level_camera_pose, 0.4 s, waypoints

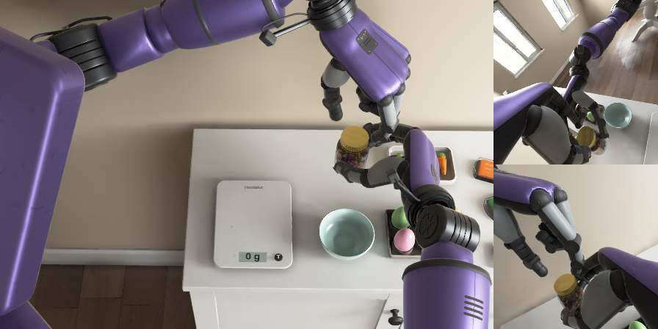R 221 1265 866, -66 58 48, 59 0 81, 60, tips 27 38 218, 42 123 220, 11 124 219, -18 75 98, -39 73 89. L 214 1162 872, 0 100 0, -81 0 59, 43, tips 26 -34 218, 26 -130 219, 11 -76 130, -17 -70 116, -37 -68 104. Camera 1405, -1 83 55, 100 1 0
R555816467434558548559500581060t500500500i500500500m500500500r500500500l500500500 L553791468500600500419500559043t500500500i500500500m500500500r500500500l500500500

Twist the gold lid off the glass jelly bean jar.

R555816467434558548559500581045t503526495i499488498m500487496l501499500 L554801468500600499419500559044i499501500r500500499
